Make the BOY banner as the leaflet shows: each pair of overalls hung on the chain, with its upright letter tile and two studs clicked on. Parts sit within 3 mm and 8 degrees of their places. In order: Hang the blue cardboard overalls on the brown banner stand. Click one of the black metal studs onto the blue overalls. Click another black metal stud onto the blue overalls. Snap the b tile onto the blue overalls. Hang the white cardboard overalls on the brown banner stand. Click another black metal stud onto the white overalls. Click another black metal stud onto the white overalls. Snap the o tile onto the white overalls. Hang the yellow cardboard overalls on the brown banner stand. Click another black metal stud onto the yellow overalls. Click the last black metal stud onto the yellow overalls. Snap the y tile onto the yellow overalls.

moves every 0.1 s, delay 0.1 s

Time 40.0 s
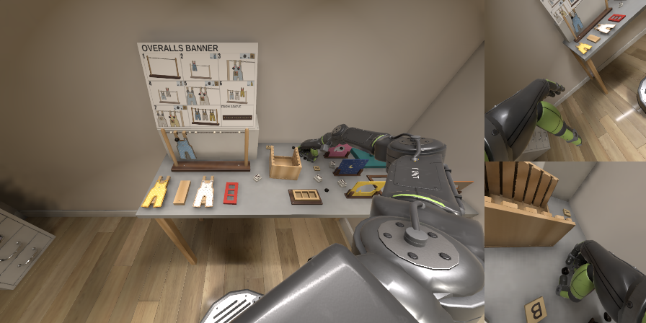C544 R580642403500600500430500571013t517526606i517566607m506543574r490540566l479539560e599565319 L357582238500600501490501400096t515512623i521394624m504394625r487393622l472396602e388569160 E470544

R501498498i501496501
Rt501504500i501495500
Rt501503499i501494499
Ri500495500
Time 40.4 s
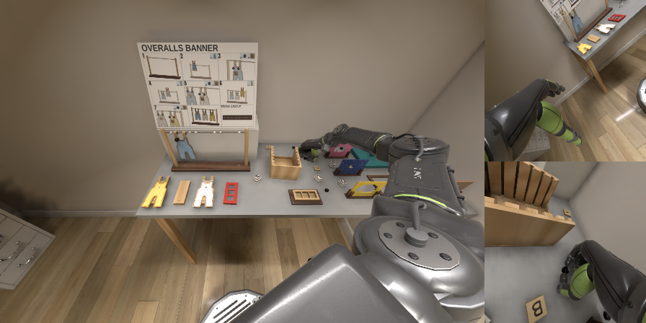C544 R580642402500600500429500571007t517531607i518562608m506543574r490540566l479539560e600564318 L357582238500600501490501400096t515512623i521394624m504394625r487393622l472396602e388569160 E470544

Rt500502500i500495500
Rt500499499i500499499l500500499
Rt500502498i501497497m500500498r500500498l500500498
Rt500505497i501495496m500500497r500500497l500500497
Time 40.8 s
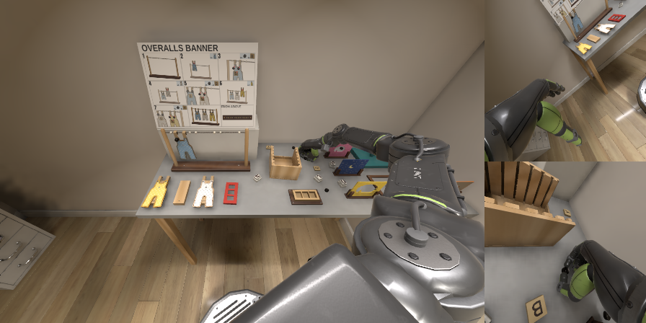C544 R580642402500600500429500571005t518531606i518559608m506543574r490540566l479539559e600564318 L357582238500600501490501400096t515512623i521394624m504394625r487393622l472396602e388569160 E470544

Rm500500497r500500497
R500497500t500506498i501493497m500500497r500500497l501501497
R500488500m500500497r500500497
R500476499m500500497r500500497l501501498
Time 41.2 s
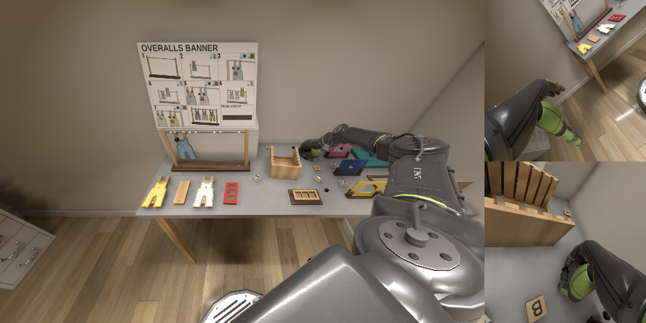C544 R580640402500600500429500571004t518533606i518559608m506544569r490540562l479540555e600563318 L357582238500600501490501400096t515512623i521394624m504394625r487393622l472396602e388569160 E470544

R499460499502497500500m500500497r500500497l500500498
R496447497505493500500
R485442492510487499500m500500497r500501497l500500498
R471445486514481498500
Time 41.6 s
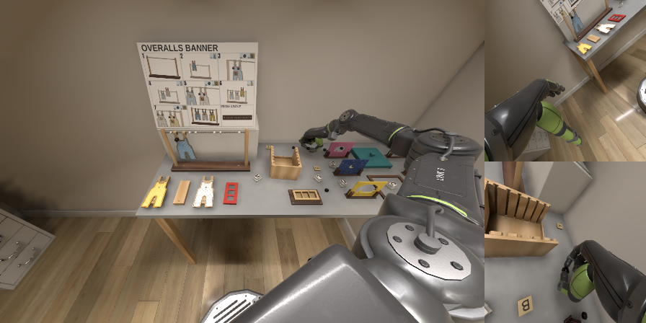C544 R577619401500600508422495562003t518533606i518559608m507544566r490540558l479540553e607557311 L357582238500600501490501400096t515512623i521394624m504394625r487393622l472396602e388569160 E470544

R456459479516477497500
R446476474517475495500m500501498r500501499l500501499
R441488472519474493500
R441495471520474491500
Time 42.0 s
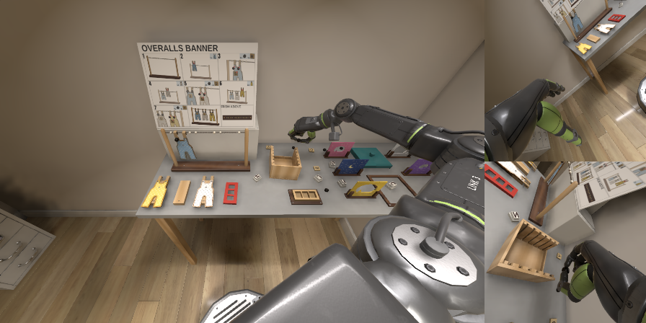C544 R555606392501594535404491528004t518533606i518559608m507544563r490541557l478541552e612555304 L357582238500600501490501400096t515512623i521394624m504394625r487393622l472396602e388569160 E470544

R441498471520474489500r499501499l500501499
R442498473520475486500
R442497475520476484500
R441497476521476482500e483502525
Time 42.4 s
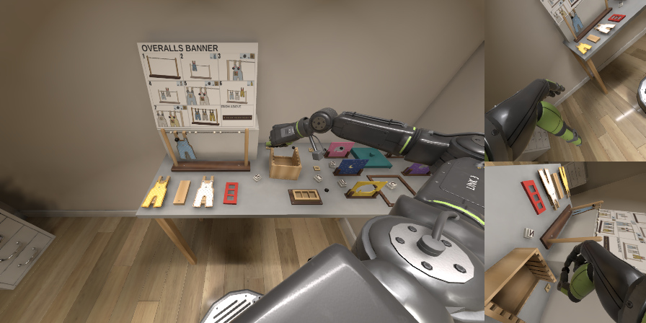C544 R532605383501580560400506493004t518533606i518559608m507545563r490542556l478542551e611555306 L357582238500600501490501400096t515512623i521394624m504394625r487393622l472396602e388569160 E470544

R441498477521478480500e474502532
R443498480522480478500e464502538
R443498483522482476500
R442496485522485476500
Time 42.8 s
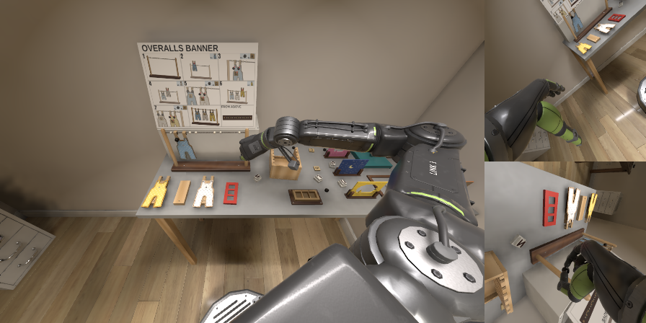C544 R506603374500556583415544471004t518533606i518559608m507545563r490542556l478542551e600556320 L357582238500600501490501400096t515512623i521394624m504394625r487393622l472396602e388568160 E470544

R441498487521487475500
R440498489521489474500
R438498490521492474500e406495526
R437497491520494474500e401491514
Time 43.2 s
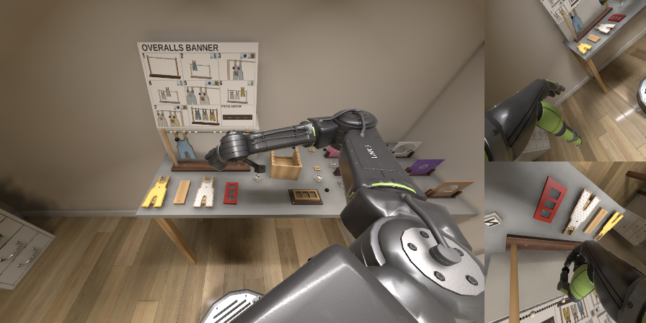C544 R479601369500527596445581478004t518533606i518559608m507545563r490542556l478542551e569557337 L358582238500600501490501400096t515512623i521394624m504394625r487393622l472396602e388569160 E470544

R436497493519496474500
R436498496518498476500
R443497507516499480500
R453498518513500483500
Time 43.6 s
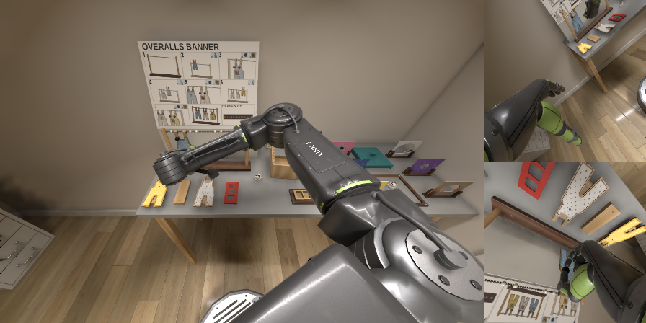C544 R451599367500498600481598502004t518533606i518559608m507545563r490542556l478542551e526554339 L358581238500600501490501400096t515512623i521394624m504394625r487393622l472396602e389568160 E470544

R474499524507500489500
R492500523503500495500
R503500515
hold
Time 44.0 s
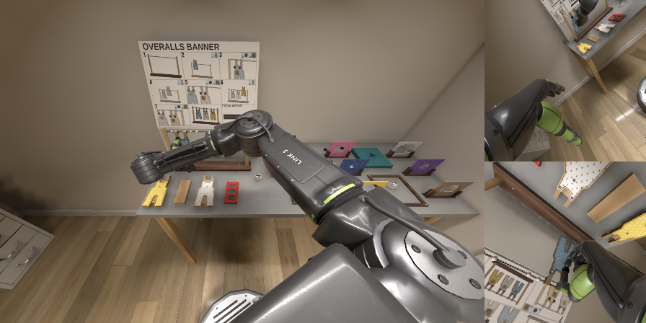C544 R441598377500488599495599512004t518533606i518559608m507545563r490542556l478542551e509556332 L358581238500600501490501400096t515512623i521394624m504394625r487393622l472396602e389568160 E470544

hold
hold
hold
hold
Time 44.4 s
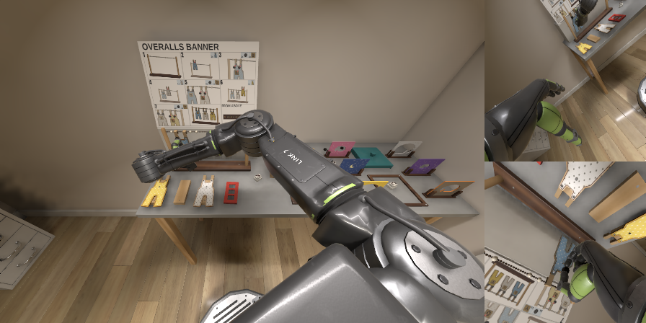C544 R441598377500488599495599512004t518533606i518559608m507545563r490542556l478542551e509556332 L358581238500600501490501400096t515512623i521394624m504394625r487393622l472396602e389568160 E470544

R502500501
R502500500
hold
hold
hold
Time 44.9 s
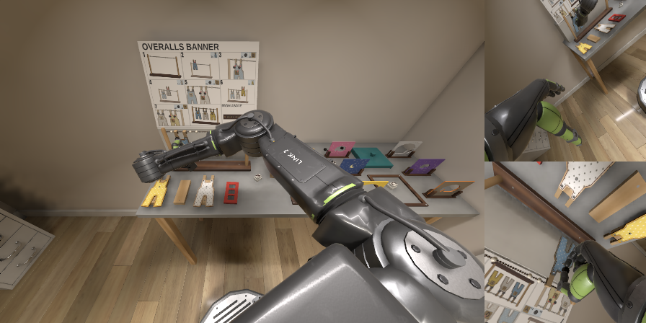C544 R441598377500488599495599512004t518533606i518559608m507545563r490542556l478542551e510556332 L358581238500600501490501400096t515512623i521394624m504394625r487393622l472396602e389568160 E470544

R504498505
R507497510
R507496513
R506497512
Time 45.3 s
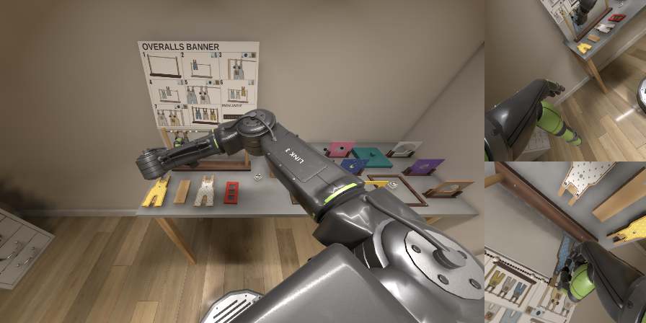C544 R442598380500488599495599512004t518533606i518559608m507545563r490542556l478542551e511556333 L358581238500600501490501400096t515512623i521394624m504394625r487393622l472396602e389568160 E470544

R504497509
R502498507t500504498i502492496r500501500
R501499506
R501500505501500500500
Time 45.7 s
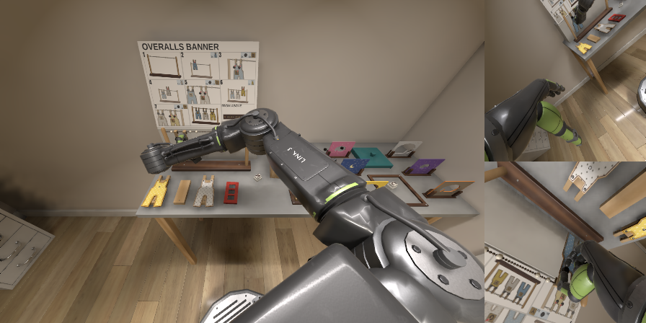C544 R443597384500488599495599512004t518533606i519559608m507545563r490543556l478542551e512555333 L358581238500600501490501400096t515512623i521394624m504394625r487393622l472396602e389568160 E470544

R501500505507500500500
R502501506514500500500
R501502507518499500500e489508494
R501501507517499500500
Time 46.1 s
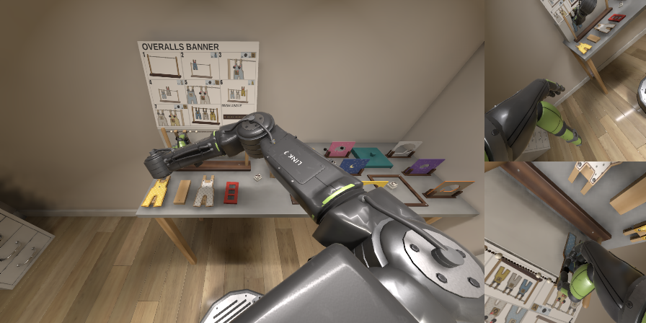C544 R443598387500474597495596526004t518533606i519559608m507545563r490543556l478542551e511558333 L358581238500600501490501400096t515512623i521394624m504394625r487393622l472396602e389569160 E470544

R501500504510500500500
R502499502
hold
hold
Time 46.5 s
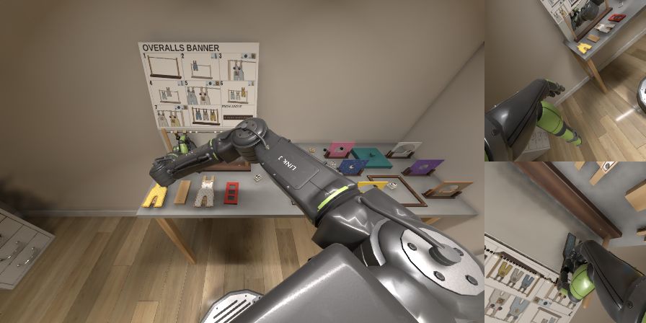C544 R443598388500462592495592538004t518533606i519559608m507545563r490543556l478542551e508560331 L358582238500600501490501400096t515512623i521394624m504394625r487393622l472396602e389569160 E470544

hold
R502498502t501510495i502488493m500500501l501499501
R502498503t502516491i503483489r500500501
R502497505t502517491i502483488
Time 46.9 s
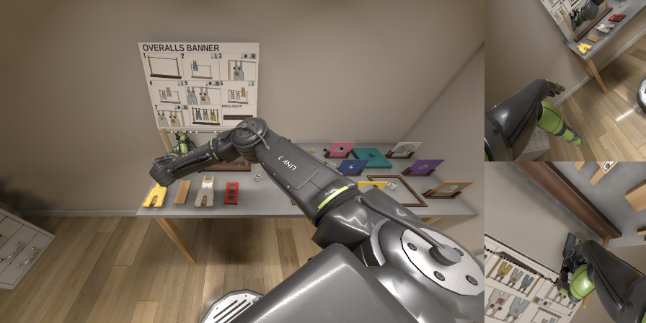C544 R443598389500462593495592538004t518533606i521559608m507545563r490543556l478541551e508560331 L358582238500600501490501400096t515512623i521394624m504394625r487393622l472396602e389569160 E470544

R502496508t502518490i501481488m500500499r500500499
R502495510l500501499
R502494512501500501500
R503494512
